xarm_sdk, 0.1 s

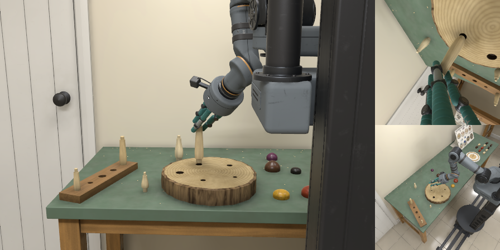R 533 318 995, 63 43 -64, -53 -36 -76, 24. Base. Camera -705 279 1274, 97 6 -22, 6 -100 0
arm.set_servo_cartesian([532.7, 318.0, 994.5, -130.1, 0.1, -55.6])
arm.set_gripper_position(161)
base.move(0.0, 0.0, 0.0)

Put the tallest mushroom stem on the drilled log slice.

arm.set_servo_cartesian([531.7, 318.0, 992.5, -130.1, 0.1, -55.6])
arm.set_gripper_position(0)
